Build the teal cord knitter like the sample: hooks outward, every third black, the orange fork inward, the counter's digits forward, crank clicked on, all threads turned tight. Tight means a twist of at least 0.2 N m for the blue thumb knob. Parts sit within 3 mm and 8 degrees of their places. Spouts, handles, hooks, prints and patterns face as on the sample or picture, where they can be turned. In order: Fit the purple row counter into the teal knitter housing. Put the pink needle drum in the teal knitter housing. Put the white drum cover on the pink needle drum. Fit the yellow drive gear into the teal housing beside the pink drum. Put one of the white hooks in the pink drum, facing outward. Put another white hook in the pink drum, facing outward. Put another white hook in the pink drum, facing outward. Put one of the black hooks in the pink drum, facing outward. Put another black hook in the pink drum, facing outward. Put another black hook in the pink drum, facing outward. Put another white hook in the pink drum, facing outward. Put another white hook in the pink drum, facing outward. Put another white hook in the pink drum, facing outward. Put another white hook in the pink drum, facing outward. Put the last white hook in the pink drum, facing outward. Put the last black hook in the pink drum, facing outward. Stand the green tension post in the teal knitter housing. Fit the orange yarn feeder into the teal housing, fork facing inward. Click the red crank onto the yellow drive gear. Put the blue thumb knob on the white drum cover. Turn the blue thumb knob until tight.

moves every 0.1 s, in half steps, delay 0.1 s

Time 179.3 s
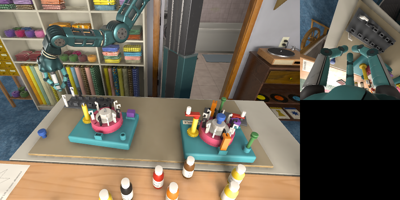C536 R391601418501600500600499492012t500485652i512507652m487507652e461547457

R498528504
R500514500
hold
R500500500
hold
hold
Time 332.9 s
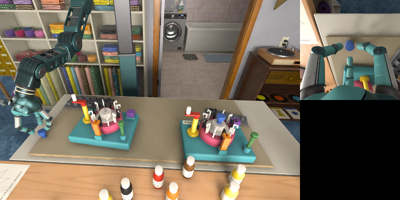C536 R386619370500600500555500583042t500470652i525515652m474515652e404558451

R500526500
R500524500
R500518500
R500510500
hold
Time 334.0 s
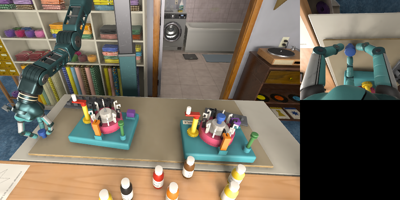C536 R385625370500600500556500583036t500474652i523513652m477513652e404556449

Rt500504500i496498500m504498500
Rt500504500i496498500m504498500
Rt500499500i499500500m504498500
Rt500504498i494496497m506497497
Rt500509496i487493494m512493494
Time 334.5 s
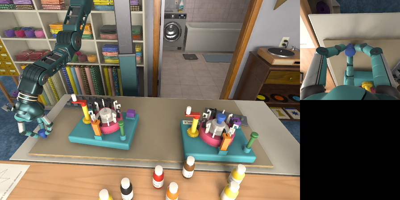C536 R386625370500600500556500583028t500477652i519511653m481511653e404556449

Rt500512495i485491492m514492492
hold
hold
R500486500t500511495i485491492m514492493
R502468500
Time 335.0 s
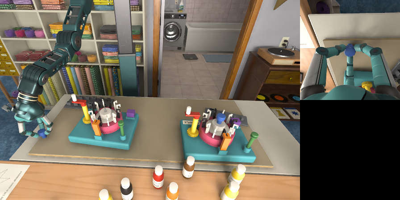C536 R385625370500600500556500583025t500479652i518510652m482510652e404556449

R508448500t500512495m514492492
R516436499502496500500i484490491m515491492
R534426496502492500500
R552420495500488500500i483490491
R570424496500484500500
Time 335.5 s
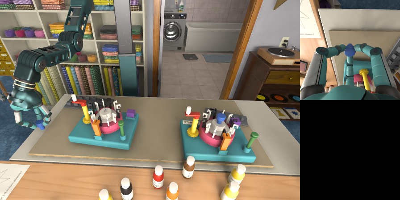C536 R390609369500600500553500585025t500479651i518510652m482510652e406557450

R580432498500480498500
R588440500502478498500
R590448505502478500500
R594456507500478500500
R598460511500476500500
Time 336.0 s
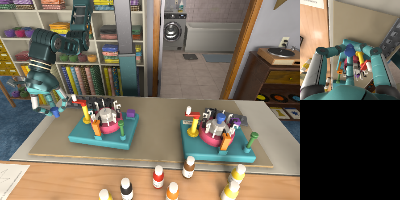C536 R412593369500600500537500593025t500479651i518510652m482510652e415556449

R599466519500474500500
R599474523500474500500
R599484529500474498500
R596490533500474498500
R586502536502474500500
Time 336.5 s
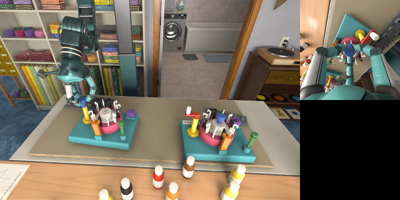C536 R438586375500600499515500599025t500479651i518510652m482510652e426557450

R572512534502478500500
R549524524500484500500
R529532515500490498500
R512530507i484489491m515491492
R502522502i484489491
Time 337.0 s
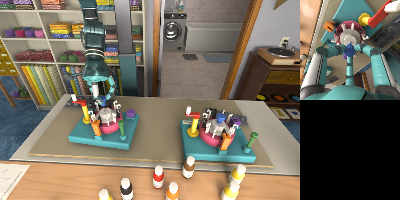C536 R453591381500600500499500600025t500479651i518510652m482510652e433561456

R500514500i484489491m515491492
R500506500i484489491m515491492
Ri484489491m515491492
Ri484489491m515491492
Ri484489491m515491492
Ri484489491m515491492
Ri484489491m515491492
R500500502500500502500i484489491m515491492
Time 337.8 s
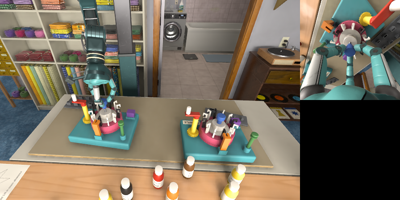C536 R453594381501600500499500600025t500479651i518510652m482510652e433562457

R500502502498498504500i484489491m515491492
R502504502498498504500i484489491m515491492
R502506502498498504500i484489491m515491492
R500508502i484489491m515491492
R500510500i484489491m515491492
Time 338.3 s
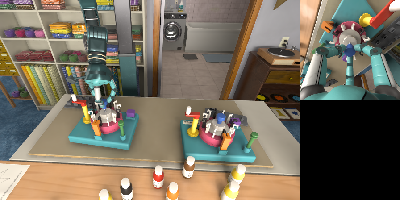C536 R453595382498600499498501600025t500479651i518510652m482510652e433563458

R500512500i484488491m515491492
R500512500i484488491m515491492
Ri484488491m515491492
Ri484488491m515491492
Ri484488491m515491492
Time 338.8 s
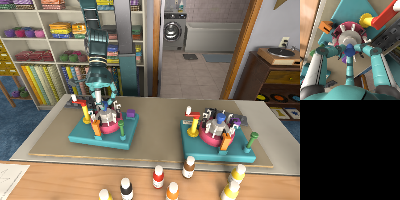C536 R453597382498600499498501600025t500479651i518510652m482510652e433563458

Ri484488491m515491492
Ri484488491m515491492
R500502500502500498500i484488491m515491492
Ri484488491m515491492
R498504500500500498500i484488491m515491492
R498506500500506498500i484488491m515491492
R498504500500536498500i484488491m515491492
R498502500500568498500i485488491m515491492
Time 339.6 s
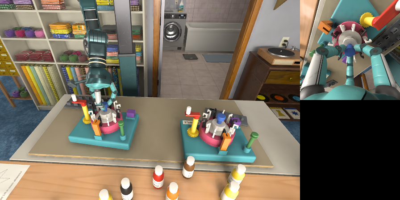C536 R453598382499600499499501600025t500479651i518510652m482510652e433563458

R498502500500586500500i485488491m515490492
R500502500502588500500i485488491m515490492
R500502500500590500500i485488491m515490492
R498502500500590500500i485488491m515490492
R498502500500590500500i485488491m515490492
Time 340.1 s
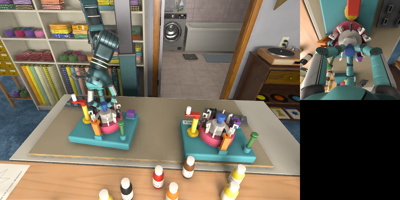C536 R453598382500600500565500576025t500479651i518510652m482510652e439556454

R498502500500582502500t500509496i488491493m511493494
R498502500500552502500t500503499i496497498m504497498
R498502500500518500500t500499500i501500500m499500500
R498500500502496498500t500498500
R498500500502484498500t500498500i501501500m499501500
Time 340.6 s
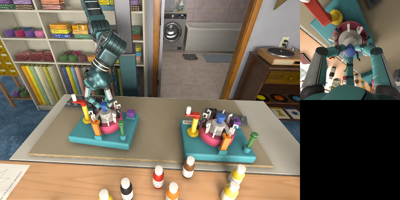C536 R453598381499600499595501531027t500478652i519511652m481511652e443544448

R500500500500456500500t500498500i502501500m498501500
R500500500500428500500
R500500502500412500500
R500500500498408500500t500499500i502501500m499501500
R500500500498408500500t500499500m498501500
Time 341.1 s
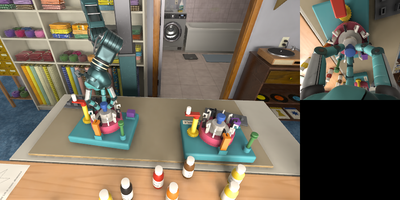C536 R452598381500600501572500569032t500475652i521512652m479512652e440554453

R500500500500408500500t500501501i498499501m502499501
R500500500500408500500t500503501i496498501m503498501
R500500500500414500500t500504500i496498500m504498500
R498498500500444500500t500505500i495497500m505497500
R498498500500480498500t500501500i498499499m501499499
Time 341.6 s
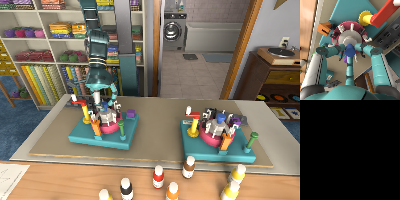C536 R453598381499600500499500600029t500477653i520512653m480511653e433563458

R498500502500530498500t500505498i492495496m508495496
R500500502500572500500t500510495i485491492m515491492
R500500500500594500500t500515493i482489490m519489490
R500500500500598500500
R500498500500598502500t500513494
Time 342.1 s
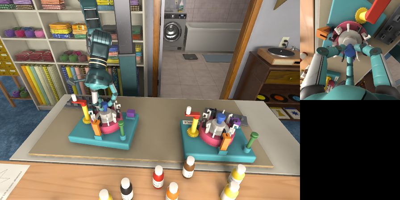C536 R453598381500600500530500595025t500479652i518510652m482510652e435561457

R500498500500598502500
R500498500500598500500
R500498500500590500500t500510495i487492493m514492493
R500498500500556500500t500503499i495497498m505497498
R500498500500518500500t500499500i501500500m499500500
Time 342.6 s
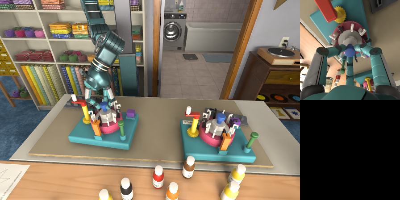C536 R453598382500600500592500539025t500479652i518510652m482510652e442547449

R498498500500496500500t500499500m499501500
R498500500500486500500t500498500i501501500m498501500
R500500500500458500500t500498500i502501500m498501500
R500500500500428500500t500497500i503502500m497501500
R500500502500412500500
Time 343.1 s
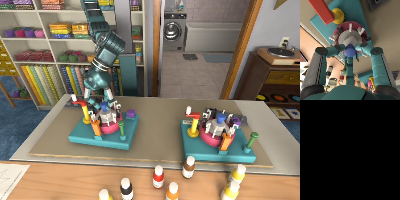C536 R453598381500600500590500544031t500476652i521512653m479512653e442548449

R500500502500408500500
R500500502500408500500t500499500
R498500500500408500500t500502500i497498499m503498499
R498500500500408500500t500505500i495497499m505497499
R498500500500414500500i495497500m505497500
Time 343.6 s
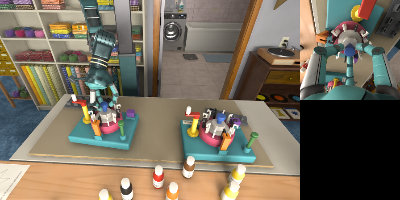C536 R453598382499600500530500595035t500474652i522513653m478513653e436561457

R498500500498442498500t500505500i496498500m504498500
R500500500498480498500t500502499i498499499m503499499
R500502502500532500500t500507497i491495495m510494495
R500502502502574500500t500511495i486492492m515491492
R500500500500594500500t500510496i489494495m512493494
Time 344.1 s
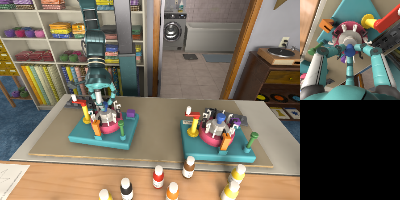C536 R452598382500600500497500600027t500478652i518511652m481511652e432563458

R500500500500598500500t500511495i488493494m514492493
R500500500500596500500t500512495i486492493m515491492
R500500500500596500500t500513494i484491492m517490491
R500500500500596502500
R500498500500590502500
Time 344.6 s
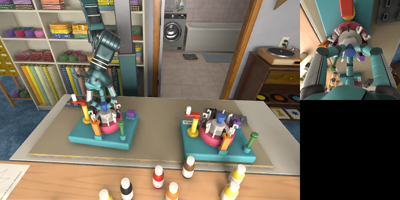C536 R453598382500600500574500567025t500479652i518510652m482511652e440554453

R500498500500558500500
R500498500500524500500
Rt500508496i489494495m512493494
hold
hold
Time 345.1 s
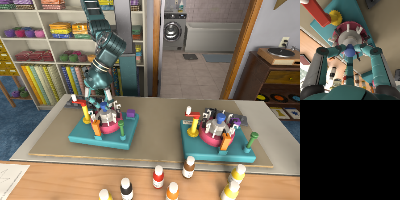C536 R453598382500600500596501529025t500479652i518510652m482511652e443544447

Ri489494495
hold
hold
R500498500
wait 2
R500498500500498500500t500504498i494497497m506496497
R500498500500496500500t500501500i499500500m501500500
R500498500500492500500t500499500i501500500m499500500
R500498500500486500500t500498500i501501500m499501500
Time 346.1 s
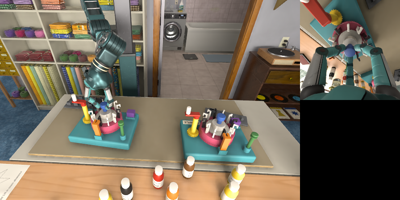C536 R453598382500600500595500531027t500478652i519511652m481511652e443544448

R500500500500458500500t500498500i502501500m498501500
R500500500500428500500t500498500
R498502502500412500500m498501500
R498500502500408500500
R500500502500408500500i501501500m498501500
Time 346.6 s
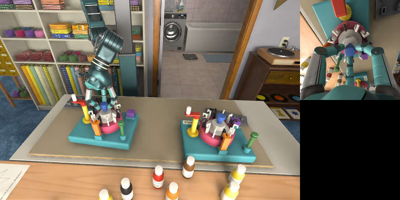C536 R453598381500600500572500570032t500475652i521512652m479512652e440554453

R500500502500408500500t500502500i498499500m502499500
R498500500500410500500t500504500i496498500m504498500
R498500500500414500500
R500500500500442500500t500502500i498499500m504498500
R500500500500480498500i498499499m501499499
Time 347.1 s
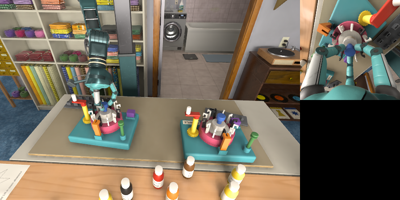C536 R453598381499600500499500600028t500477652i519511653m480511653e433563458

R500500502500532498500t500506498i492495496m508496496
R500502502500574500500t500511495i485491492m514492492
R502500500500594500500t500510496i487493494m513493494
R502500500500596500500t500511495i487492493m514492493
R500500500500598502500t500512495i485491493m515491493
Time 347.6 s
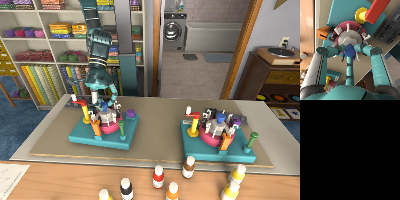C536 R453598382500600500530500595025t500479652i518510652m482510652e435561457

R500498500500598502500t500513494i483490491m517490491
R502498500500598502500
R500498500500590500500t500510496i487493494m513492494
R500498500500556500500t500503499i496497498m504498498
Rt500499500i501500500m499500500
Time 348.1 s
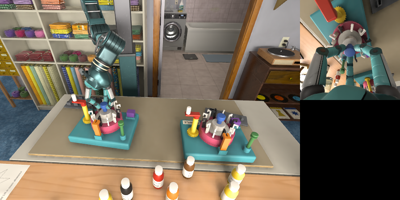C536 R453598382500600500592500540025t500479652i518510652m482510652e443547449

R500500500500498500500t500499500m499501500
R500500500500486500500t500498500i501501500m498501500
R500500500500456500500t500498500i502501500m498501500
R500500500500426500500t500498500m498501500
R498500502500412500500
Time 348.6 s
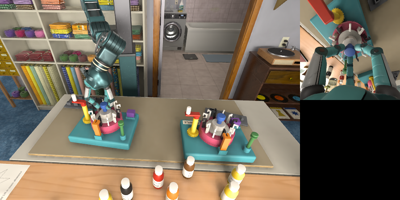C536 R453598381500600500590500544031t500476652i520512652m480512652e442548449

R498500502500410500500t500499500i502501500m498501500
R500500500500408500500t500499500i502501500
R500500500500408500500t500503500i498499500m502499500
R498500500500408500500t500505500i496498500m504498500
R498500500500414500500
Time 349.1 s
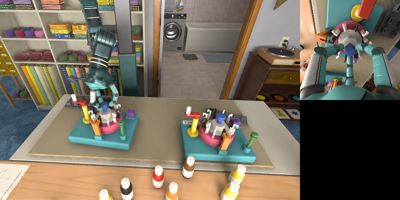C536 R453598382499600500530500595034t500475652i522513652m478513652e436561457

R498500500500442498500t500500501i496498500m504498500
R500500502500480498500t500501500i499500500m501500500
R500500502500532500500t500506498i493496497m507496497
R502502500500572500500t500512494i487492493m513492493
R502500500500594500500t500514494i485491492m515491492
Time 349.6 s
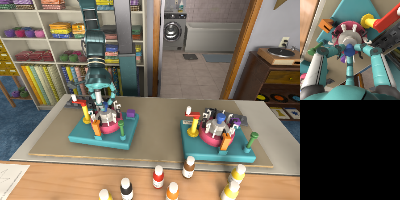C536 R452598382500600500498500600027t500477653i519511653m481511653e433563458

R502500500500598500500t500511495i488493494m512493494
R500500500500598500500t500512495i486492493m513492493
R500498500500598502500t500514494i484491492m515491492
R500498500500598502500i484490491m516490491
R500498500500590502500t500511496i488493494m512493494
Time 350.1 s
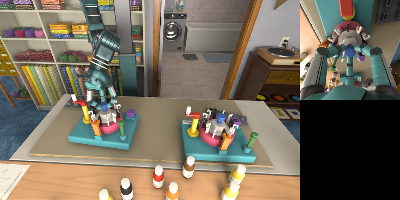C536 R453598382500600500574500567025t500479652i518510652m482510652e440554453

R500498500500556500500t500504498i496497498m504497498
R500498500500518500500t500499500i501500500m499500500
R500498500500496500500t500499500i501501500m499501500
R500500500500486500500t500498500i501501500m498501500
R500500500500458500500t500498500i502501500m498501500
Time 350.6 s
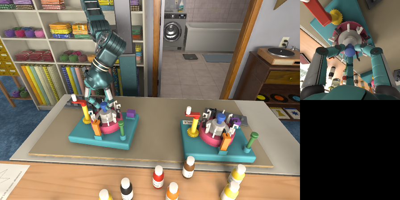C536 R453598382500600500595500532028t500477653i519511652m480511652e443545448

R500500500500428500500t500497500i502501500m498501500
R498500502500412500500
R498500502500408500500i502501500
R500500500500408500500m499501500
R500500500500408500500t500503500i498499500m502499500
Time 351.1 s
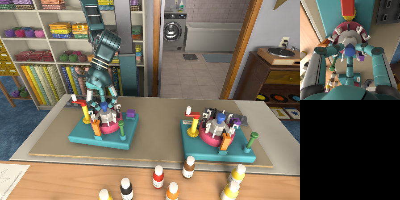C536 R453598382500600500559500580034t500474653i522512652m478513652e439557455

R498500500500410500500t500505500i496498500m503498500
R498500500500414500500t500505500
R498500500500442498500t500505500i496498500m504498500
R500500502500480498500t500500499i500500499
R500500502500532500500t500504498i496497498m504498498
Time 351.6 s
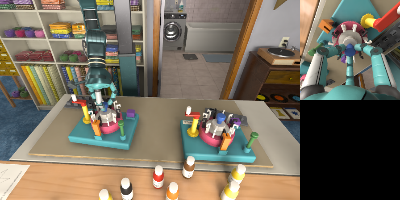C536 R453598381500600500490500600028t500478653i520511653m480511652e432563458

R502502502500572500500t500510496i489494495m510494495
R500500500500592500500t500512495i487493494m512493494
R500500500500598500500t500512495i487492494
R500500500500598502500t500513494i486492493m513492493
R500500500500598502500t500514494i484491492m515491492
